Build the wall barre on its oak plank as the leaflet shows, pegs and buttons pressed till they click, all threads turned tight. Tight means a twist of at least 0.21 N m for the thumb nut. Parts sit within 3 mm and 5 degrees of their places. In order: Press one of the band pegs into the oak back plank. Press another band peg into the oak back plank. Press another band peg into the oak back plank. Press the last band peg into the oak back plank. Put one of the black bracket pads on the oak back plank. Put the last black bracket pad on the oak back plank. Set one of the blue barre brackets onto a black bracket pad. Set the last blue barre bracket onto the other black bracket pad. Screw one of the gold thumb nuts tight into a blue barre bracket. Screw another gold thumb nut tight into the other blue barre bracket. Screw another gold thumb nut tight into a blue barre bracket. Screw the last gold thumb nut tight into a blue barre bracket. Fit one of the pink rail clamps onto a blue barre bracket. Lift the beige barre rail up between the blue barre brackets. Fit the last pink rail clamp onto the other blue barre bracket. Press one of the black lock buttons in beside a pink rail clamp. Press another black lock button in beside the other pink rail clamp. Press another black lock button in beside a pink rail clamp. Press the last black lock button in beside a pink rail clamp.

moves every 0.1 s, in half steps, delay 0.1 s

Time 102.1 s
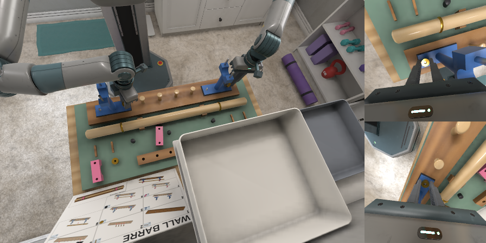C572 R456683326483598495552505415027e383616315 L579683358483598496401483502028e614597441

hold
hold
L499498501499502499500
hold
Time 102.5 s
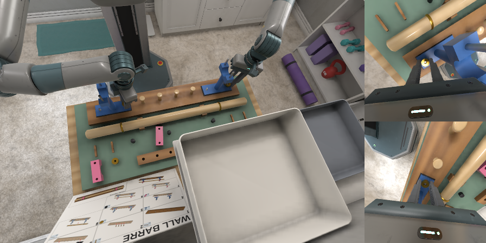C572 R456683326483599496551505414027e383616315 L579683358483598496402484514028e614597441

hold
R499498501507454502509 L499498501507458502508e500494494
R499498501515410505500 L499498501514414503500
R499498501521370505500 L499498501521378505500
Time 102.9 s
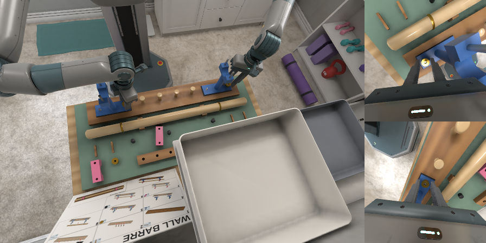C572 R456683326483599495564507424036e383615315 L579683358483598496401483498036e614597441

R499498501525354506500 L499498501524362505500
R497500503525348506500e503470494 L497498503525358506500
R497498500525348506500 L496498501524356505500
R497498500525346506500 L497496500524356505500
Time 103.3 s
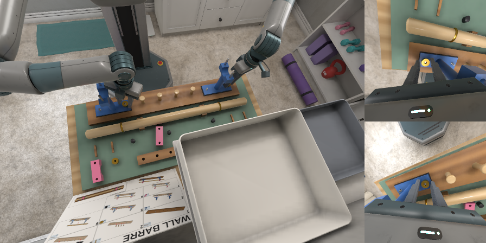C572 R456683326483598495598516492036e383610314 L579683358483598496430485431036e614597441

R499498501525346506500 L497496500524354505500e500494494
R499498501527346508500 L499498501525354506500
R499498501528346507500 L499498501525354506500
R499498501527346508500 L499498501525354506500
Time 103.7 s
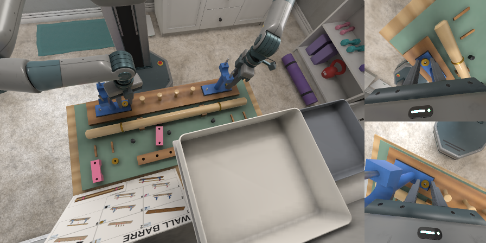C572 R456683326483598495572516568036e384607314 L579683358483599496498495400036e614596440

R499498501527346505500e503476497 L497498503525354506500
R499498501527346505500 L497498503524356505500
R497498503527346505500 L499496501524356505500
R499498501525346506500 L499496501524356505500
